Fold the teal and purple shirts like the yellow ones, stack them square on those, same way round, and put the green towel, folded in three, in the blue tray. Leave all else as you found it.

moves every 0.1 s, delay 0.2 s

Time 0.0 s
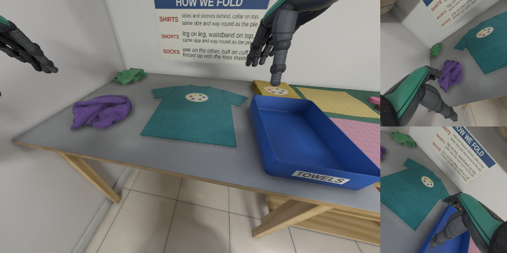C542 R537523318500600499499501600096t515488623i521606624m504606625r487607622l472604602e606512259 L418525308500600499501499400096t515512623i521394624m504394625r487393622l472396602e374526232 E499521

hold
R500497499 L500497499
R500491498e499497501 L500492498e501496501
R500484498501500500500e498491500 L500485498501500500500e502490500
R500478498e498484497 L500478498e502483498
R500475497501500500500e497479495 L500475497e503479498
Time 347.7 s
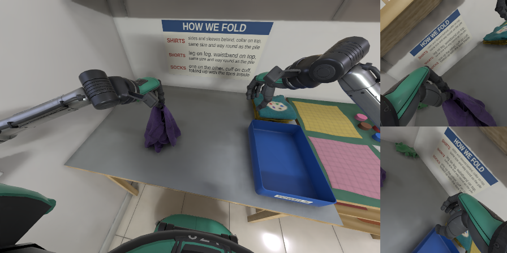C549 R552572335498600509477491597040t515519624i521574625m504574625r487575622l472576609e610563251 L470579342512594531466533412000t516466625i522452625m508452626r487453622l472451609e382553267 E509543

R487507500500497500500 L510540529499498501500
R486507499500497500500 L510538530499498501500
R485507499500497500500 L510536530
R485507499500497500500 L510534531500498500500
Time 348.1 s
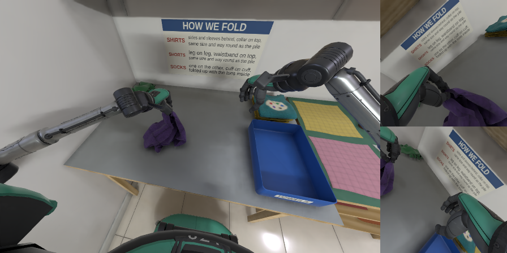C549 R547574335498600509473491596040t515519624i521574625m504574625r487575622l472576609e608565252 L474595353511595529468531410000t516466625i522452625m508452626r487453622l472451609e391564272 E509543

R484507499500496500500 L511532533
R484507498500496500500 L512530535
R484508498500496500500 L512529537e529510517
R485507498500496501500 L511528537
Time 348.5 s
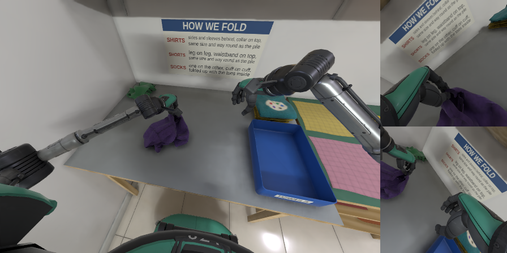C549 R540577334498600508469491595040t515519624i521574625m504574625r487575622l472576609e605567254 L478610366510595529470530410000t516466625i522452625m508452626r487453622l472451609e401572278 E509543

R487506499500497500500 L509522531
R491504499500498500500 L506517522
R495502499 L503507513
hold
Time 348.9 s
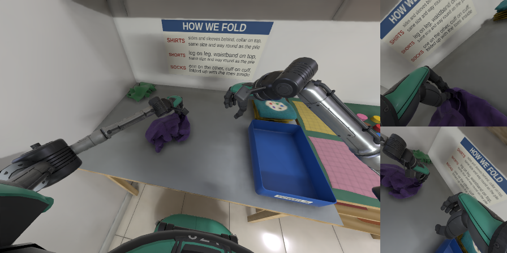C549 R535580334497600508464491593040t515519624i521574625m504574625r487575622l472576609e603568255 L483621379510595529470530410000t516466625i522452625m508452626r487453622l472451609e412575283 E509543

L500498501
hold
hold
hold
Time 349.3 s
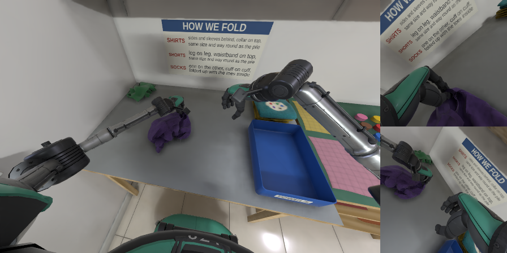C549 R534581334497600508464491593040t515519624i521574625m504574625r487575622l472576609e603569255 L483622381510595529470531410000t516466625i522452625m508452626r487453622l472451609e413575284 E509543

hold
R499500500
hold
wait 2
Lt502468486i497515493m497509495r500498500l499498500
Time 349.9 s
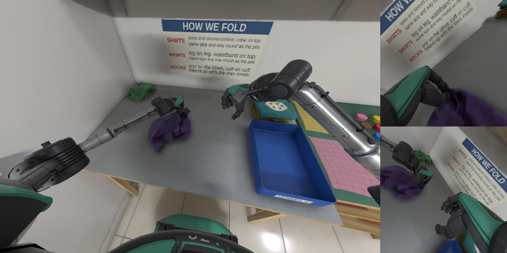C549 R534581334497600508464491593040t515519624i521574625m504574625r487575622l472576609e603569255 L483622381510595529470531410000t516466625i522452625m508452626r487453622l472451609e413575284 E509543

Lt500484494i499499499m497497498r500493500l498491501
Lt499504499i499484501m499483500r499483500l499480501
Lt499512499i499479500m500479500r500481500l500479500
Lt499517501i499480500m500483500r501487500
Lt500511501i500488500m499490500r501491500l501493499
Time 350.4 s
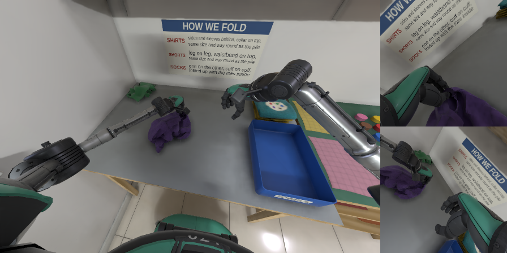C549 R534581334497600508464491593040t515519624i521574625m504574625r487575622l472576609e603569256 L483622381510595529470531410007t516465623i521443625m505442625r487442622l471438610e413575284 E509543

Lt500503500i500496500m500496500r500494500l501497500
Ll501498500
Lt500499500i500501500
hold
